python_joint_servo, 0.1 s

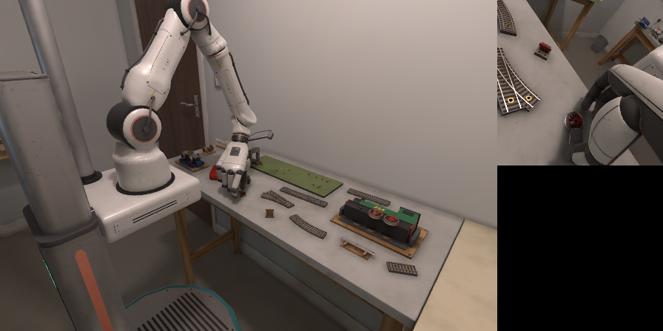R joints 1 30 125 -39 72 147, 371 -86 859, -1 0 -100, -89 -46 1, 23, tips 23 36 155, 24 98 157, 9 62 105, -14 57 94, -30 55 84. Torso joints 595. Camera -232 -722 1376, 65 63 -42, 69 -72 -2
arm.servo_j([0.014, 0.521, 2.176, -0.679, 1.256, 2.558])
arm.gripper.move(0.023)
arm.move_thumb(0.023, 0.036, 0.155)
arm.move_index(0.024, 0.098, 0.157)
arm.move_middle(0.009, 0.062, 0.105)
arm.move_ring(-0.014, 0.057, 0.094)
arm.move_little(-0.030, 0.055, 0.084)
torso.move(0.595)

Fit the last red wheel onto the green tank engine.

arm.servo_j([0.014, 0.536, 2.175, -0.673, 1.235, 2.568])
arm.move_index(0.024, 0.097, 0.157)
arm.move_ring(-0.014, 0.056, 0.093)
arm.move_little(-0.030, 0.056, 0.084)
